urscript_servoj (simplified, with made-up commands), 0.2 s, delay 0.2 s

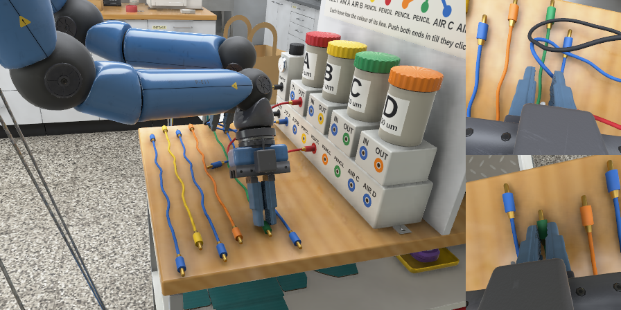R joints -19 16 69 -30 -95 109, 502 -189 18, 0 -53 -85, -100 0 0, 11. L joints -24 18 72 -30 -102 110, 506 148 53, 1 53 -85, 100 -1 0, 21. Torso joints 831. Base. Camera 286 -693 415, 26 85 -46, 96 -27 5
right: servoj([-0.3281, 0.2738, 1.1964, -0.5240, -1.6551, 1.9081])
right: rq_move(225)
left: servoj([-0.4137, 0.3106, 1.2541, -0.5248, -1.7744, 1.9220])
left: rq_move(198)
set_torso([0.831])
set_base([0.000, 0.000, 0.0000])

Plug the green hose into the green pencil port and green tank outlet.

right: servoj([-0.2984, 0.2506, 1.2583, -0.5306, -1.6712, 1.8642])
right: rq_move(255)
set_base([0.000, 0.000, -0.0001])
